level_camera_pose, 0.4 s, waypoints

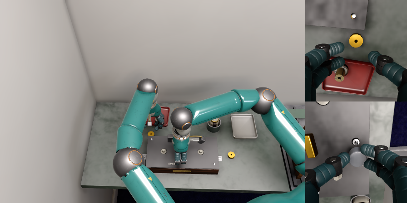R 57 1062 558, 1 100 -3, -5 -3 -100, 16, tips 0 -17 145, 12 14 147, -12 18 146. L -56 1084 710, 0 100 -1, -100 0 1, 33, tips 0 26 145, 12 -24 147, -12 -24 146. Base. Camera 1963, -3 79 61, 100 4 0
R514766389501600497495497400016t500500500i500500500m500500500 L486771427500600499400500501033t500500500i500500500m500500500 B500500500

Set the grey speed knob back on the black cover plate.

R517767389500600498495498400001t500512496i500493498m500486495 Lt500499500
